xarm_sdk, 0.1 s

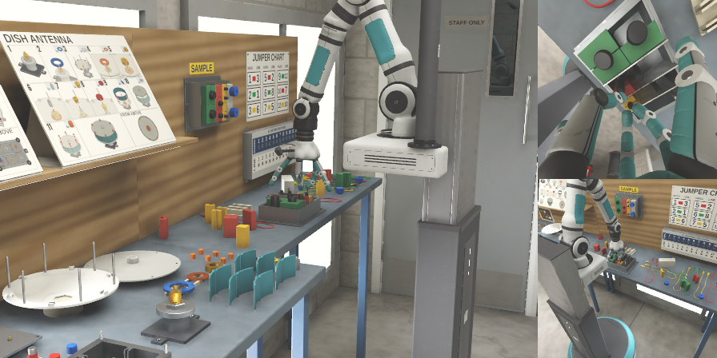R 383 3 106, 2 2 -100, 8 -100 -1, 17, tips 0 -17 147, 97 -32 141, 9 13 147, -10 14 146, -101 -33 139. Base. Camera -515 1938 540, 46 -87 -19, -88 -47 0
arm.set_servo_cartesian([383.5, 3.1, 105.7, -179.2, -1.2, 4.6])
arm.set_gripper_position(94)
arm.move_thumb(0.0, -16.6, 146.9)
arm.move_index(97.5, -31.7, 140.8)
arm.move_middle(9.2, 13.4, 147.3)
arm.move_ring(-10.3, 13.8, 146.3)
arm.move_little(-101.0, -32.6, 139.1)
base.move(0.0, 0.0, 0.0)

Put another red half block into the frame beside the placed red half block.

arm.set_servo_cartesian([390.9, -23.8, 112.2, -179.2, -1.2, 6.6])
arm.set_gripper_position(119)
arm.move_thumb(0.0, -19.4, 146.9)
arm.move_index(107.5, -34.7, 133.8)
arm.move_middle(11.6, 15.5, 147.3)
arm.move_ring(-11.4, 14.8, 146.3)
arm.move_little(-109.0, -35.6, 133.1)
